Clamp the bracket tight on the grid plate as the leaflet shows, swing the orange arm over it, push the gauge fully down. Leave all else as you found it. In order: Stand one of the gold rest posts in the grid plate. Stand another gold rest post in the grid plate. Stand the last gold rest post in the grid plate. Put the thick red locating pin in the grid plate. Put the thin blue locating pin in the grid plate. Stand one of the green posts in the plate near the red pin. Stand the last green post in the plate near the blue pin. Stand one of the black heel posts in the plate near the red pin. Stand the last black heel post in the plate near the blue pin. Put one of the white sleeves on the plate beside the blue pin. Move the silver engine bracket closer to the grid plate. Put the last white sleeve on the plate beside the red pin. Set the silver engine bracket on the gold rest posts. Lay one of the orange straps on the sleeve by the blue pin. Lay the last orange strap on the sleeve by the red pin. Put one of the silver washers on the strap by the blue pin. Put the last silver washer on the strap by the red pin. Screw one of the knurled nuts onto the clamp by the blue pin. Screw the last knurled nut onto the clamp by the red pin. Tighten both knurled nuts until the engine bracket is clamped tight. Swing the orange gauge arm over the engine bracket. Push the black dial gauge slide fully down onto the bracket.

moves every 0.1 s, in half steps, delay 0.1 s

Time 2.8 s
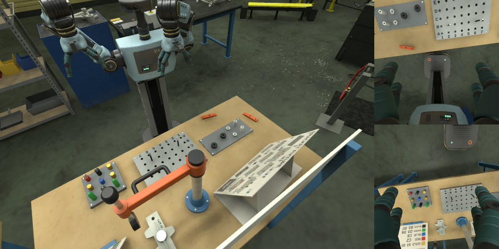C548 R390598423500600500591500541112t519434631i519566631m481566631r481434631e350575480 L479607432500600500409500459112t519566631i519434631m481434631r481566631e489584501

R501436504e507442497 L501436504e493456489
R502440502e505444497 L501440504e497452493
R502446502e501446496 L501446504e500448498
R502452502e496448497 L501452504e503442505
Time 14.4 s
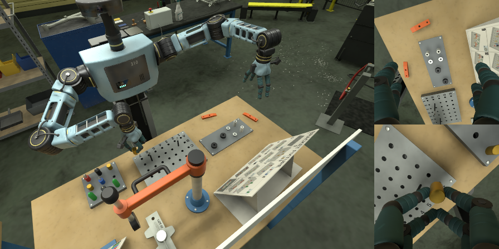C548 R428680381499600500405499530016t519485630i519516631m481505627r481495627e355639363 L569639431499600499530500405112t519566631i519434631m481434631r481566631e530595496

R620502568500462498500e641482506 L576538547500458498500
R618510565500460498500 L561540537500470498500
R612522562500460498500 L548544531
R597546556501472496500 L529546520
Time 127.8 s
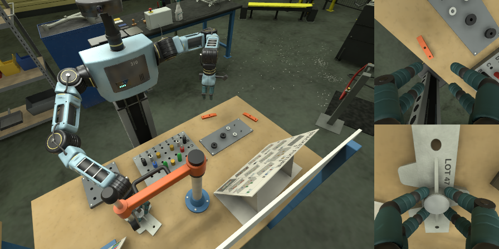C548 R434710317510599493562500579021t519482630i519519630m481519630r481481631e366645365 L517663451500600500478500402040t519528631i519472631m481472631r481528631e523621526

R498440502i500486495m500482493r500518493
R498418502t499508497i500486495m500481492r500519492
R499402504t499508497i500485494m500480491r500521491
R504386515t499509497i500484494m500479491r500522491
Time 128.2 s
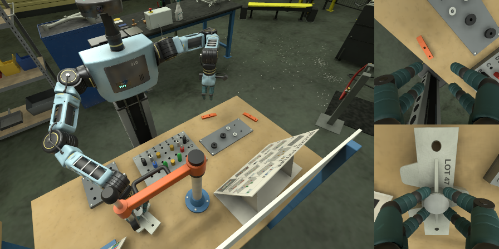C548 R434702317510599492562500579017t520484629i519517629m481518630r481481631e365643364 L517663451500600500478500402040t519528631i519472631m481472631r481528631e523621526

R509382525500498500500t499510496i500483493m500478489r500523489
R512402532500486500500t499511496i500482493m500477489r500524489
R510432532500472500500i500481492m500475488r500525488
R508460527500460500500t499512495i500480491r500527487
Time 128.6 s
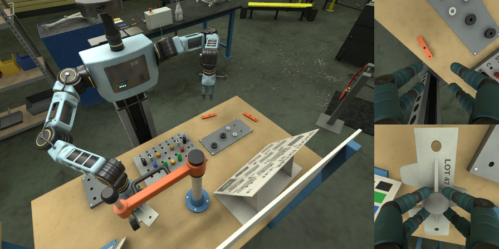C548 R435686319510599492561500579016t519484629i519516629m481518630r481482631e363637362 L517663451500600500478500402040t519528631i519472631m481472631r481528631e523621526

R507476521500452500500t499513495i500479491m500474487r500528486
R507482519502448500500i500478490m500473486r500529485
R505486519500448500500t499514494i500477489m500471485r500530484
R505486521500448500500t499515493i500476488m500470484r500531483
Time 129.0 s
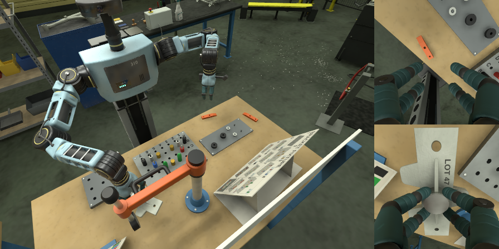C548 R437679323511599495538500593015t519485629i519516629m481518630r481482631e363635361 L517663451500600500478500402040t519528631i519472631m481472631r481528631e523621526

R505488521500448500500
R507488521500448500500t499516493i500474487m500469482r500533482
R507490523500448500500i500473486m500468481r500534481
R507492523500448500500t499517492i500472485m500467480r500534480
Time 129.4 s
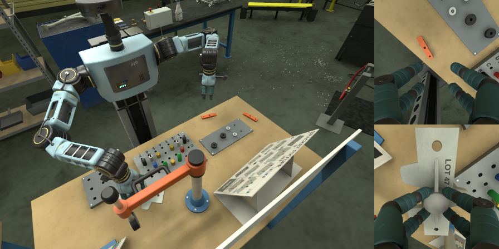C548 R438678327512599499508500600015t520485629i519516629m481517630r481482630e363634361 L517663451500600500478500402040t519528631i519472631m481472631r481528631e523621526

R507492525500448500500t499518492i500471484m500466479r500535479
R509492525500450500500t498518491i500470483m500465478r500536478
R509494525500450500500t498519491i500469482r500537477
R509494525500448500500i500468481m500464477r500537476
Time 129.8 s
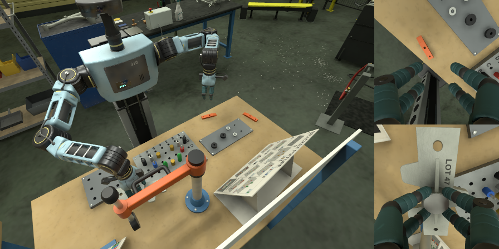C548 R440677330512599502481500598014t520485629i519516629m481516630r481483630e364634361 L517663451500600500478500402040t519528631i519472631m481472631r481528631e523621526

R508496527500448500500t498520490i500467480m500463475r500538475
R510496528500448498500t498521489i501466479m500462474r500539473
R510496530500448498500
R510494530500448500500t498522488i501465477m501461472r501540471
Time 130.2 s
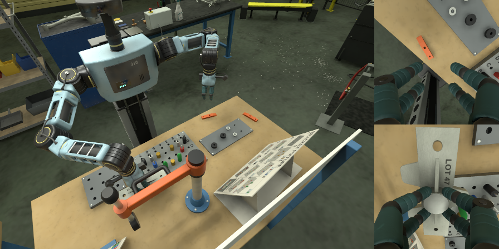C548 R442677335510599506449500586014t520485629i519515629m481516630r481483630e366634361 L517663451500600500478500402040t519528631i519472631m481472631r481528631e523621526

R510494530500448500500
R510496528500450500500t498522489r501539473
R510496528500450500500
R510496530500448500500
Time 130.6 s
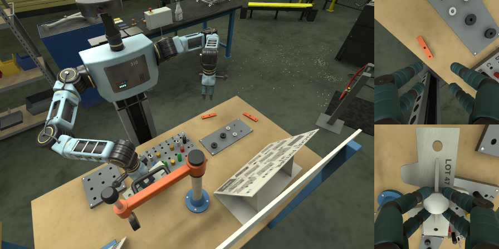C548 R444677339508599509426500567014t520486629i519515629m481516630r481483630e368633361 L517663451500600500478500402040t519528631i519472631m481472631r481528631e523621526

R510496530500448498500
R510496530500448498500
R510496530500448500500
R510494530500448500500
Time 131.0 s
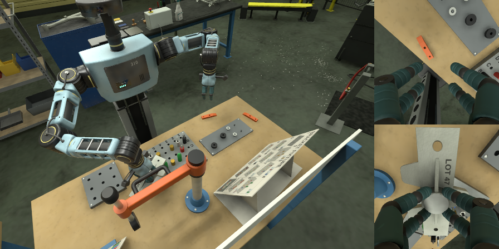C548 R446677344505599511409500541014t520486629i519515629m481516630r481483630e370633361 L517663451500600500478500402040t519528631i519472631m481472631r481528631e523621526

R508494527500448500500
R508496527500450500500
R510496530500450498500
R510496530500450498500
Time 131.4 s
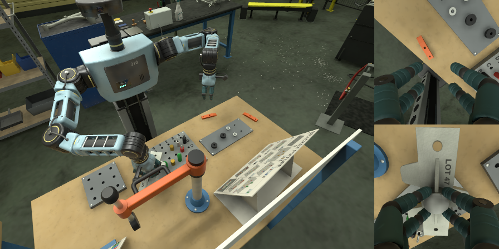C548 R448677349501599512401500512014t520486629i519515629m481516630r481483630e373633361 L517663451500600500478500402040t519528631i519472631m481472631r481528631e523621526

R510494530500448498500
R510496530500448500500i501465478m501461472r501540473
R510496530500448500500t498521489i501465478m501461472r501540473
R510496528500448500500i501465477m501461472r501540472
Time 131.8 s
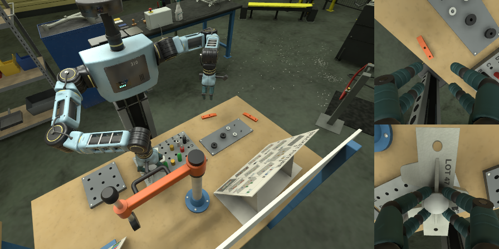C548 R450677354498599512402500481014t520486629i519515629m481516630r481483630e376632361 L517663451500600500478500402040t519528631i519472631m481472631r481528631e523621526

R510494528500448500500i501465478m501461472r501540473
R508496527498448500500i501465477m501461471r501540472
R508496529500448500500i501465477m501461471r501540472
R510496530500448498500i501465478m501461472r501540473
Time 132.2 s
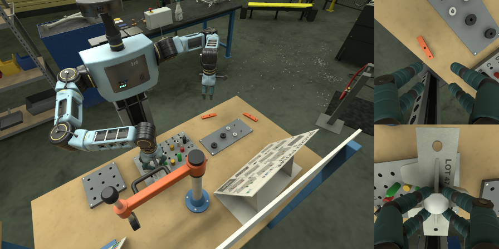C548 R452677358494599511412500453014t520486629i519515629m481516630r481483630e379632362 L517663451500600500478500402040t519528631i519472631m481472631r481528631e523621526

R510496530500448498500i501465478m501462473r501540473
R510496530500450500500i501465478m501462473r501540473
R508496529500450500500i502465477m501462472r501540472e520488503
R508494529500450500500i502465477m501462472r501540472e518476501
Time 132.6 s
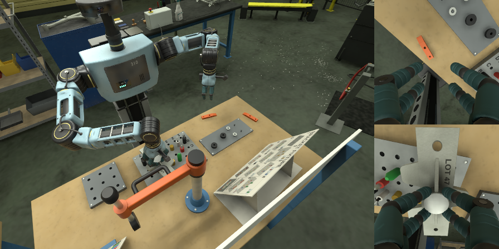C548 R454677363491599508431500428014t520486629i519515629m481516629r481483630e382631363 L517663451500600500478500402040t519528631i519472631m481472631r481528631e523621526

R508494529500448498500i502465477m501462472r501540472
R510494530500448500500t498521490i502465478m501462472r502540472
R510496530500448500500i502465478m502462472r502540472
R508496529500448500500i502465478m502462472r502540472
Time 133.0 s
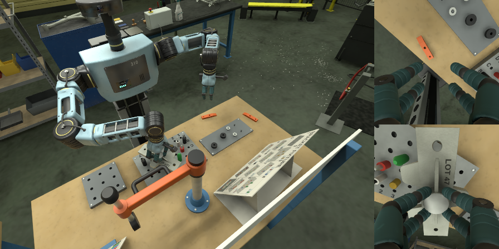C548 R456677368489599505455500411014t520486629i519515629m481516629r481483630e385628363 L517663451500600500478500402040t519528631i519472631m481472631r481528631e523621526

R508496529500448498500i502465478m502462472r502540472
R508496527500448498500i502465478m502462472r502540472
R508496529500448500500i502465478m502462473r502540472
R510496530500448500500i502465478m502462473r502540472
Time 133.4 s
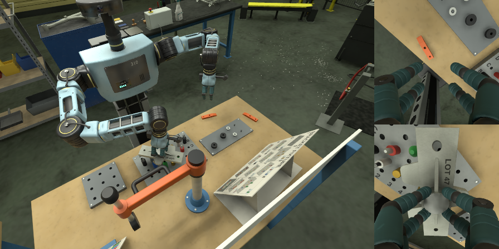C548 R458677372488599502485500401014t520485629i519515629m481516629r481483630e388627364 L517663451500600500478500402040t519528631i519472631m481472631r481528631e523621526

R510496530500450500500i502465478m502462473r502540472
R509496525500450500500i502465478m502462473r502540472
R507496523500448500500i502465478m502462473r502540472
R503496519500448500500i502465478m502462473r502540472
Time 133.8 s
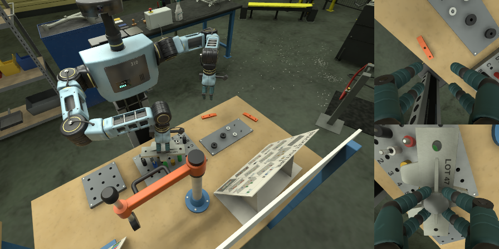C548 R460677377488599498515500401014t520485629i519515629m481516629r481483630e391627365 L517663451500600500478500402040t519528631i519472631m481472631r481528631e523621526

R501496518500450500500i502465478m502462473r502540472
R503500521500454500500i502465478m502462473r502540472
R507510523500460500500i502465478m502462473r502540472
R507532523502474500500t497521490i502465478m502462472r502540472
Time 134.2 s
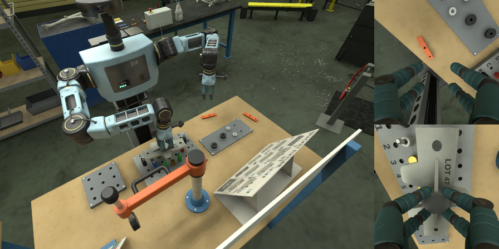C548 R461677379489599495540500408014t520485629i519515629m481516629r481483630e392626365 L517663451500600500478500402040t519528631i519472631m481472631r481528631e523621526

R505552519i502465478m502462472r502540472
R502556512i502465478m502462472r502540472
R499548506i502465478m502462472r502540471
R495528503i502466478m502462472r502540471
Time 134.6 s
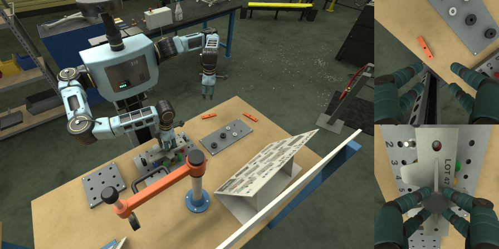C548 R462683383489599494553500415014t520485629i519515629m481516629r481483630e394629367 L517663451500600500478500402040t519528631i519472631m481472631r481528631e523621526

Ri502466478m502462472r502540471
R496500501i502466478m502462472r502540471
Ri502466478m502462472r502540471
Ri502466478m502462472r502540471
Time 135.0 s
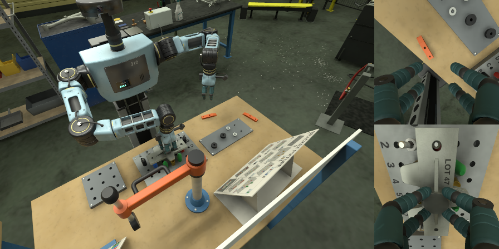C548 R462689383490599494553500415014t520485629i519515629m481516629r481483630e394631367 L517663451500600500478500402040t519528631i519472631m481472631r481528631e523621526

Ri503466478m502462472r502540471
R498496500503498496500i503466478m502462472r502540471
R498498500507496493500i503466478m502462472r502540471
R496500499509496491500i503466478m502462472r502540471
R496504499i503466478m502462472r502540471
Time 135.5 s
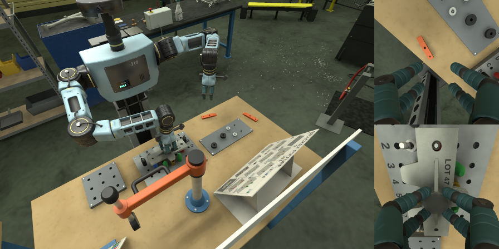C548 R463689383491600495554501416014t520485629i519515629m481516629r481483630e393631366 L517663451500600500478500402040t519528631i519472631m481472631r481528631e523621526

R496506499505498497500i503466478m502462472r502540471
R498508502i503466478m502462472r502540471
R498510502i503466478m502462472r502540471
R498510502i503466478m502462472r502540471
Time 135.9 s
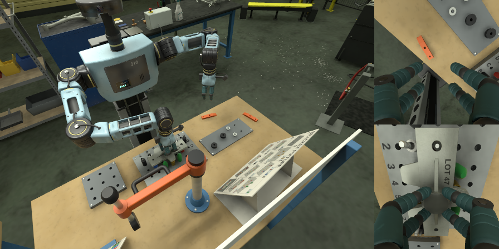C548 R463691383494600499555502417014t520485629i519515629m481516629r481483630e391632366 L517663451500600500478500402040t519528631i519472631m481472631r481528631e523621526

R496510499i503466478m502462472r503540471
R496510499i503466478m502462472r503540471
R496512499i503466478m503462472r503540471
R498512502i503466478m503462472r503540471
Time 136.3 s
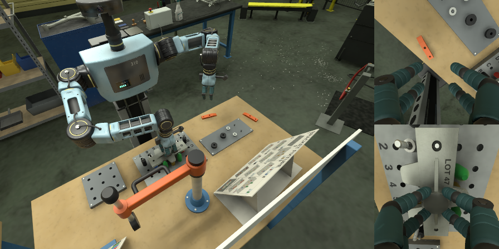C548 R463693383494600499555502417014t520485629i519515629m481516629r481483630e391633366 L517663451500600500478500402040t519528631i519472631m481472631r481528631e523621526

R498510502i503466478m503462472r503540471
R498508502i503466478m503462472r503540471
Ri503466478m503462472r503540471
Ri503466478m503462472r503540471
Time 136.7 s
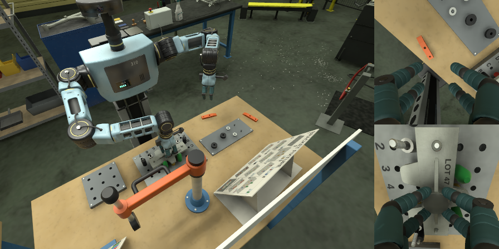C548 R463696383494600499555502417014t520485629i519515629m481516629r481483630e391634366 L517663451500600500478500402040t519528631i519472631m481472631r481528631e523621526

Ri503466478m503462472r503540471
Ri503466478m503462472r503540471
Ri503466479m503462472r503540471
Ri503466479m503462472r503540471 Li500502500m500501500r500499500
Ri503466479m503462472r503540471 L499514506500494500500t500497500i500506499m500505499r500495499
Ri503466479m503462472r503540471 L500536512500486500500t500490498i500517496m500517496r500483496
Ri503466479m503462472r503540471 L503568521500474500500t500495499i500508498m500508498r500492498
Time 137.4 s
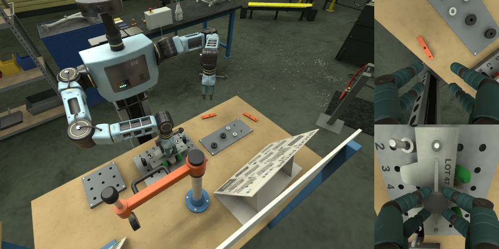C548 R463696383494600499555502417014t520485629i519515629m481516629r481483630e391634366 L517664451500600500479500402038t519528631i519473631m481473631r481527631e523621526

Ri503466479m503462472r503540471 L506594527500466500500t500488497i500518494m500518494r500482495
Ri503466479m503462472r503540471 L508614531500458500500t500504502i500492502m500492502r500508502
Ri503466479m503461472r503540471 L509624536500454498500r500509503e478504529
Ri503466478m503461471r503540471 L507618533500452498500t500507502e485494522
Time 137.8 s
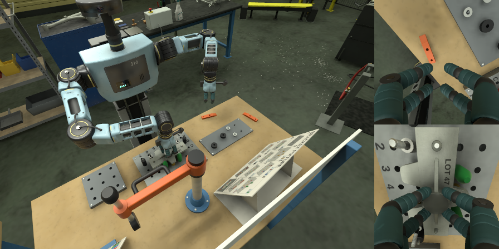C548 R463696383494600499555502417014t520485629i519515629m481516629r481483630e391634366 L519678455499600500497500400014t519518629i519487628m481487627r481513628e520624531

Ri503466478m503461471r503540471 L508604531500452498500e492488513
Ri503466479m503461472r503540471 L505590525498460498500e502482500
Ri503466479m503462472r503540471 L503582519r500501500e509482491
Rt497521490i503466479m503461472r503540471 L500572512
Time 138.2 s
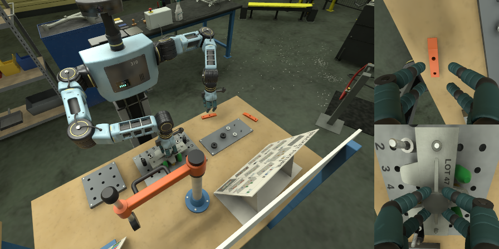C548 R463696383494600499555502417014t520485629i519515629m481516629r481483630e391634366 L521697460500600500524501403033t519525631i519475631m481475631r481525631e518623534

Ri503466478m503461471r503540470 L501558508
Ri503466478m503461471r503540470 L499538504
Ri503466478m503461471r503540470 L498518502
Ri504466479m503461471r503540471 L498506502500500500500
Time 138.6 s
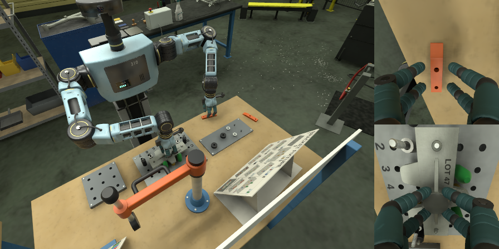C548 R463696383494600499555502417014t520485629i519515629m481516629r481483630e391635366 L521708461500600500528500404033t519525631i519475631m481475631r481525631e520621531

Ri504466479m503461471r503540471 L496500501
Ri504466478m503461471r503540470
Ri504466478m503461471r503540470
Ri504466478m503461471r503540470
Ri504466479m503461471r503540471
Ri504466479m503461471r503540471 L498498500
Ri504466478m503461471r503540470 L496498499
Ri504466478m503461471r503540470
Ri504466478m503461471r503540470 L496498499
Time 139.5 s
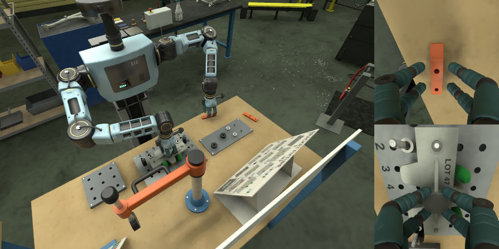C548 R463696383494600499555502417014t520485629i519515629m481516629r481483630e391635366 L521709461500600500528500404033t519525631i519475631m481475631r481525631e520621531

Ri504466478m503461471r503540470
Ri504466479m503461471r503540471
Ri504466479m503461471r503540471
Ri504466479m503461471r503540471 L498502502
Ri504466479m503461471r503540471 L498514502
Ri504466479m503461471r503540471 L500526502
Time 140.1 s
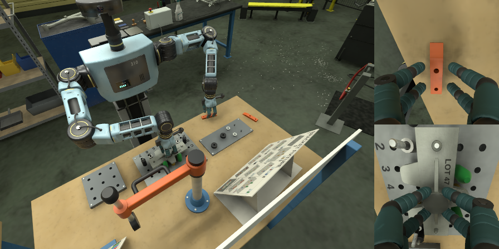C548 R463696383494600499555502417014t520485629i519515629m481516629r481483630e391635366 L521709461500600500528500404033t519525631i519475631m481475631r481525631e520621531

Ri504466479m503461471r503540471 L500528502
Ri504466479m503461471r503540471 L498520502
Ri504466479m503461471r504540471 L498510502
Ri504466479m503461471r504540471
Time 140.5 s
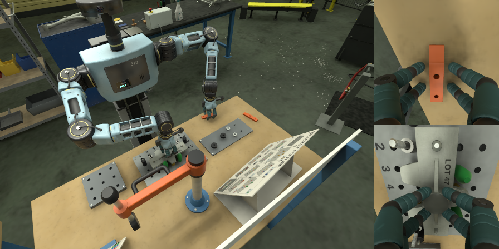C548 R463696383494600499555502417014t520485629i519515629m481516629r481483630e391635366 L521713461500600500528500404033t519525631i519475631m481475631r481525631e522621528

Ri504466479m504461471r504540471
Ri504466479m504461471r504540471
Ri504466479m504461471r504540471
Rt498520491i502467480m502462473r502539472 Lt500499500i500501500m500501500r500499500
R498502502t499510497i502483493m502480490r502521490 Lt500488500i500512500m500512500r500488500
Rt500499500i500501500m500501500r500499500 L498500502
R498496502t500498500i500502500m500502500r500498500 Lt500489500i500512500m500512500r500488500
R498490502t500496500i500504500m500504500r500496500 Lt500494497i500510496m500510496r500490496
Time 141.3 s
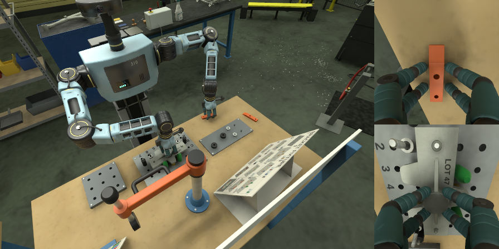C548 R463696383494600499555502417016t520485629i519516630m481517629r481482630e391635366 L521713461500600500528500404020t519517631i519481631m481482631r481519631e522621528

R494476499t499490500i500508500m500508500r500492500 L498502502t500483491i500527486m500526486r500474486
R490460499t499488501i500510501m500509501r500491500 Lt500475484i500539474m500538474r500462474
R480454495500506500500t499491501i500509501r500493500 Lt500475486r500463476
R467458493500514500500t499496501i500505501m500504501r500497500 Lt500474486i500539473m500539473r500462474
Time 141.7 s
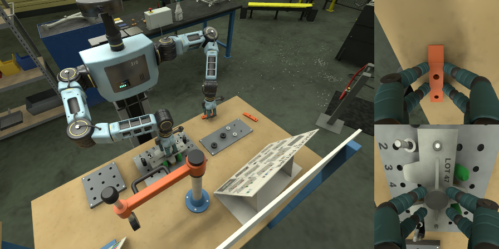C548 R462692383494600499555502417032t519476630i519523630m481524630r481475630e391633366 L521713461500600500528500404015t519515630i519483631m481484631r481516630e522621528

R445464486500524500500 Li500540472m500539472r500462473
R418466480500534500500 Lt500474486
R394466475500542498500 L496484499
R381466473498548498500 L496458499
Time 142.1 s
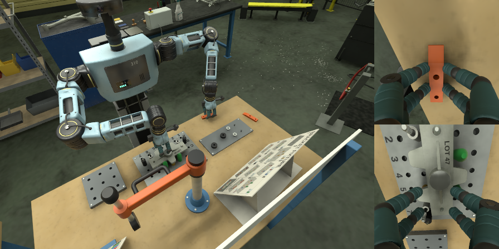C548 R455686381495600499545502411040t519472631i519528631m481528631r481472630e383631363 L521713461500600500528500404015t519515629i519484630m481484630r481515630e522621528

R375464472498550498500 L491424493
R371464472500552500500 L484394484
R371464472500552500500 L469384465
R371464470500552500500 L453386445
